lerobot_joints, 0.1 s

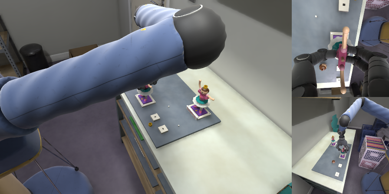R joints 115 30 -114 110 -72 21 -1, 694 -105 110, -8 2 -100, -98 18 9, 20, tips 0 -21 157, 15 21 159, -15 21 160. Torso joints 600. Camera 252 -729 764, 42 59 -69, 82 -57 1
{"j1.pos": 114.7, "j2.pos": 29.8, "j3.pos": -114.2, "j4.pos": 110.4, "j5.pos": -72.0, "j6.pos": 20.7, "j7.pos": -0.9, "grip.pos": 13, "thumb_x.pos": 0.0, "thumb_y.pos": -21.1, "thumb_z.pos": 156.6, "index_x.pos": 15.2, "index_y.pos": 21.0, "index_z.pos": 159.4, "middle_x.pos": -15.2, "middle_y.pos": 20.8, "middle_z.pos": 159.7, "t1.pos": 600.2}

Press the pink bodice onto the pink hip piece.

{"j1.pos": 114.7, "j2.pos": 29.7, "j3.pos": -114.2, "j4.pos": 110.6, "j5.pos": -71.9, "j6.pos": 20.4, "j7.pos": -0.8, "grip.pos": 15, "thumb_x.pos": 0.0, "thumb_y.pos": -23.7, "thumb_z.pos": 156.6, "index_x.pos": 15.2, "index_y.pos": 23.5, "index_z.pos": 159.3, "middle_x.pos": -15.2, "middle_y.pos": 23.3, "middle_z.pos": 159.6, "t1.pos": 600.3}
